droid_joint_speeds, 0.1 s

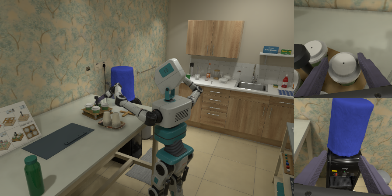R joints 104 74 -65 98 -99 63 17, 599 -394 1331, 90 16 -40, 18 -98 0, 74. L joints 105 15 -99 51 -128 85 79, 749 286 1180, 59 56 -59, 69 -73 0, 68. Torso joints 396. Base. Camera -993 1274 1920, 68 -65 -34, -69 -73 2

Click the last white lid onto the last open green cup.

[0.00, 0.00, 0.00, 0.00, 0.00, 0.00, 0.00, 0.42, 0.13, -0.32, 0.06, -0.53, 0.06, -0.01, -0.28, 0.43, 0.000, 0.000, 0.000, 0.00]
